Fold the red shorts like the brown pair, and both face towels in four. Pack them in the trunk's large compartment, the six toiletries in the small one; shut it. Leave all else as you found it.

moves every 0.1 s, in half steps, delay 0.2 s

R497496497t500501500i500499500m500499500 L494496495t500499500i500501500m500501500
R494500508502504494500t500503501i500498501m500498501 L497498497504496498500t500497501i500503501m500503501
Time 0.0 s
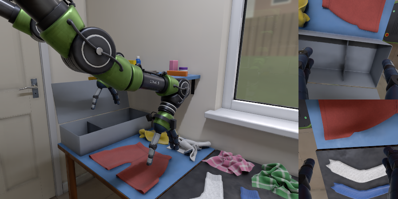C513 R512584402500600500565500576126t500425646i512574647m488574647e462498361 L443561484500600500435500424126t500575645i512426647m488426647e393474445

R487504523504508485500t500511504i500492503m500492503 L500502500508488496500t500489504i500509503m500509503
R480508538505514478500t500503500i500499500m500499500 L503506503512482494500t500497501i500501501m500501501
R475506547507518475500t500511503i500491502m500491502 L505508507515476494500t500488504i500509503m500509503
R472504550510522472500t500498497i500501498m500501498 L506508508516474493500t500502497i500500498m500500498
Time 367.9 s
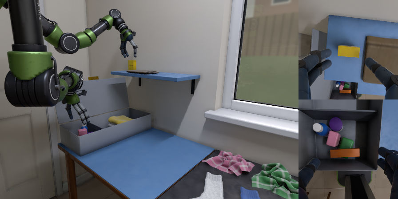C513 R412576473518597517581496441109t500436645i512563647m488563646e425521366 L469497551519596522575501433063t500541646i512461647m488461647e393486496

R612472416510496490500 L509508505516500487500
R614478412510496490500 L507512503517500485500
R610484414509496492500 L505516504514500486500
R605490418509496492500 L500520503512500489500
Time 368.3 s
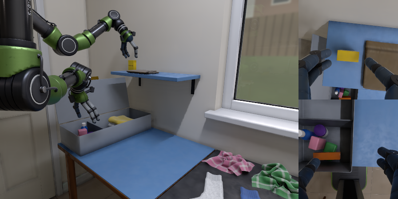C513 R429571461521595523582496443109t500436645i512563647m488563646e423519352 L471498552525592529575501433063t500541646i512461647m488461647e391489493

R600494424506498492500 L499522502509500492500
R599496425506498492500 L497528500
R597496424505498491500 L498530499
R597496424505498491500 L498532499
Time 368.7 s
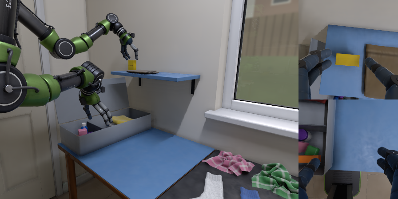C513 R446570449523593528583496444109t500436645i512563647m488563646e413517344 L471502553529589534575501434063t500541646i512461647m488461647e388493491

R596498423505498491500 L497526497
R596498426506500492500
R594498425506500492500
R587498431503500493500 L498502499
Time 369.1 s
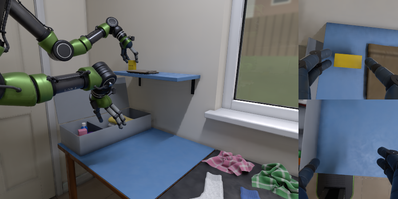C513 R462569438527591532583495445109t500436645i512563647m488563646e403516347 L471506553529589535575501434063t500541646i512461647m488461647e387495490

R564500449
R537500470500500497500
hold
hold
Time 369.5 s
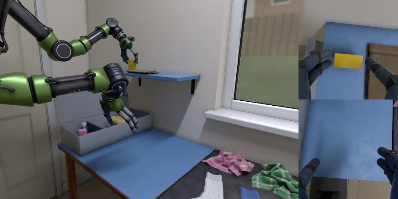C513 R473569430529590534583494445109t500436645i512563647m488563646e399516354 L471507553529589535575501434063t500541646i512461647m488461647e387495489

hold
L497498497
Lt500498500i500502500m500502500
L495498496t500497500
L491498495t500499500i500501500m500501500
Lt500495500i500505500m500505500
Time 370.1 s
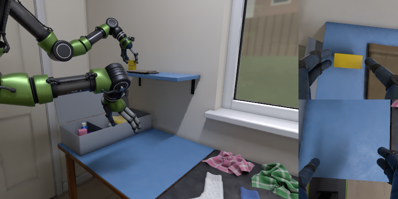C513 R474569429529590533583493445109t500436645i512563647m488563646e399516355 L471507553529589535575501434061t500539646i512462647m488462647e387495489

L493498497t500495500i500505500m500505500
L495498496t500495500i500505500m500505500
Lt500495500i500505500m500505500
Lt500495500i500505500m500505500
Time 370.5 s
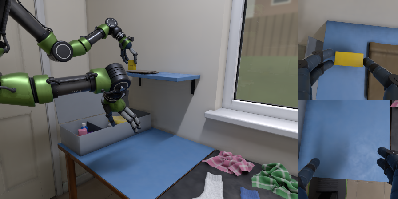C513 R474569429529590533583493445109t500436645i512563647m488563646e399516355 L470507552529589535575501434053t500535646i512465647m488465647e386495489

Lt500495500i500505500m500505500
Lt500498500i500501500m500501500
Lt500493498i500505499m500505499
Lt500488497i500509498m500508498
Lt500486496i500511497m500511497
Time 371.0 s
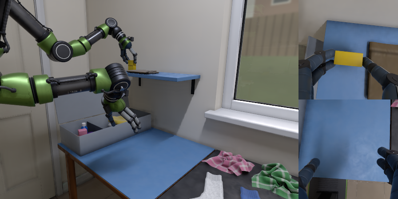C513 R474569429529590533583493445109t500436645i512563647m488563646e399516355 L470507552529589535575501434047t500532646i512468647m488468647e386495489

Li500512497m500512497
Lt500487497
Lm500511498
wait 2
R521498494498498499500 L492478494
R542498490500496497500 L486462486501500498500
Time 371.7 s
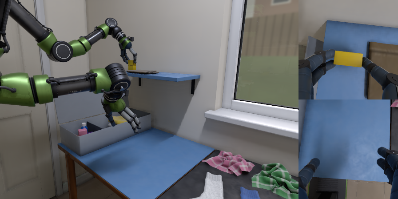C513 R474569429529590533583493445109t500436645i512563647m488563646e399516355 L470507552529589535575501434044t500530645i512469647m488469646e386495489

R565496486500494497500 L470454468504500495500
R577498485497492497500 L453462447505500494500
R585496484497492497500 L435474427508502493500
R591496483497492497500 L425486414508504493500
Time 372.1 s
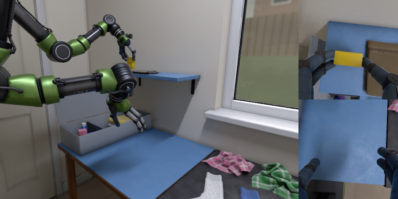C513 R482569428529589534585492447109t500436645i512563647m488563646e404518360 L467501548531588536575501434044t500530645i512469647m488469646e385497487

R593494480497492497500 L422498406508510493500
R596496480495490496500 L423508402504516495500
R596496480495490496500 L427520400504522495500
R596496483495492496500 L432530399503524497500
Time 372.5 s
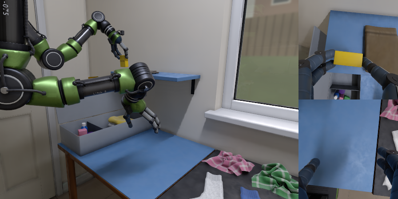C513 R495569426529589534587491451109t500436645i512563647m488563646e412520365 L457500536535585539573501431044t500530645i512469647m488469646e379505480

R593496483497492497500 L437540406501526498500
R588494484497492497500 L444548411501526498500
R582494484497492497500 L452562420500528500500
R571496485497494497500 L457580426500528500500
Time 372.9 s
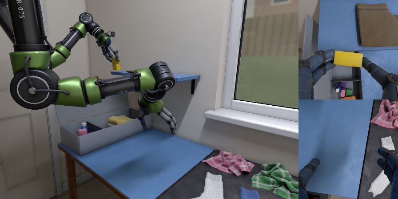C513 R512568424529590534589488456109t500436645i512563647m488563646e429521372 L447505519542584535562501422044t500530645i512469647m488469646e366514467

R550496489497496497500 L462596433500530500500
L465610438500530500500
L467620440500530500500
L465624441499530502500
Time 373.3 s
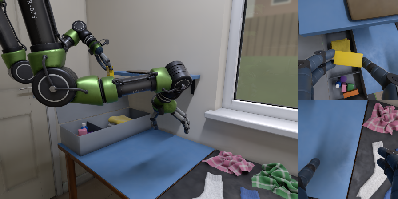C513 R522568422528590534590487459109t500436645i512563647m488563646e438520374 L441519508547584528549501413044t500530645i512469647m488469646e355519456

L465622441497530500500
L462616439499530502500
L458608435499530504500
L453600431499532507500
